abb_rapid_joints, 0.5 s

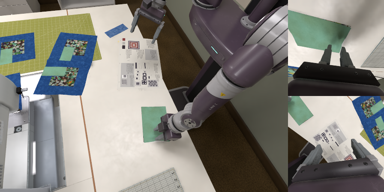R joints -8 -1 37 122 108 7 30, 391 -116 243, 37 17 -91, 74 -65 18, 94. L joints 19 26 72 70 -68 -11 38, 436 277 44, 33 -7 -94, 22 98 0, 30. Torso joints 758. Camera 602 391 676, -23 -43 -87, -94 32 9
T_ROB_R: MoveAbsJ [-7.9,-0.8,37.4,122.5,108.0,7.1,30.2], vmax, fine, tool0;
T_ROB_R: g_MoveTo 94.0;
T_ROB_L: MoveAbsJ [18.9,25.6,71.6,69.5,-68.5,-10.7,38.3], vmax, fine, tool0;
T_ROB_L: g_MoveTo 29.9;
Set_torso [758.4];

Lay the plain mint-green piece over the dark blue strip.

T_ROB_L: MoveAbsJ [21.4,22.7,48.3,94.2,-79.3,-10.9,46.8], vmax, fine, tool0;
T_ROB_L: g_MoveTo 94.0;
